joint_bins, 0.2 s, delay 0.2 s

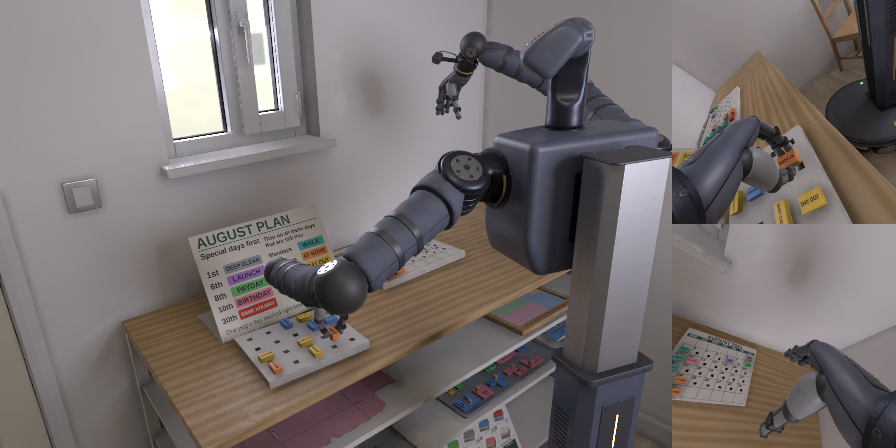R joints 108 18 -72 77 -110 97 -126, 614 -55 516, 0 0 -100, 100 0 0, 96, tips 15 -12 123, 21 106 124, 4 106 125, -13 107 122, -28 104 102. L joints -50 59 34 101 109 -74 -95, 263 453 71, 1 -7 -100, -25 97 -7, 18, tips 14 -30 124, 23 -63 125, 7 -63 125, -10 -43 56, -22 -42 51. Torso joints 765. Base. Camera -792 725 745, 90 -26 -34, -29 -95 -6

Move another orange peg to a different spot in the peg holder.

128 128 128 128 128 128 128 255 128 128 128 128 128 128 128 128 128 128 128 128 128 128 128 131 128 122 125 127 130 125 7 128 128 128 128 128 128 128 128 128 128 128 128 128 128 128 128 128 128 128
